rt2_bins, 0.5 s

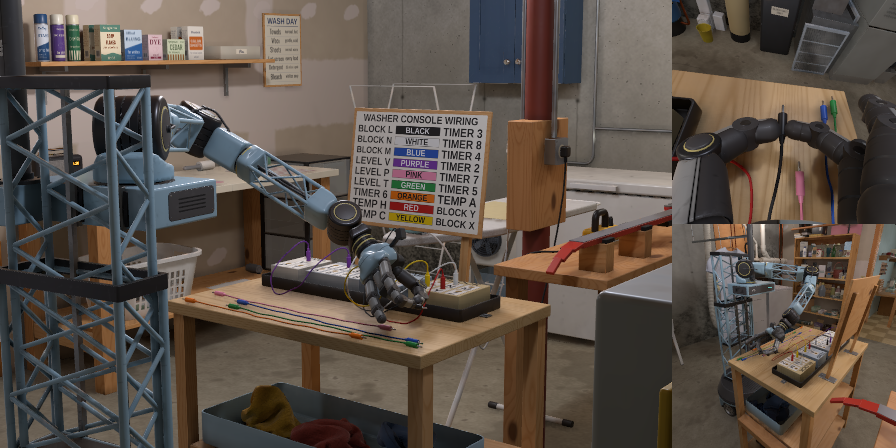R 506 -403 62, -22 -79 -57, -98 16 14, 4, tips 0 -16 159, 30 94 177, 0 11 162, -30 100 174. Base. Camera -1437 -1426 607, 83 53 -16, 53 -85 -1

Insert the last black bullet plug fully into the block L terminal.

0 119 145 130 128 128 128 255 128 128 128 128 129 127 128 128 128 128 127 129 128 128 128
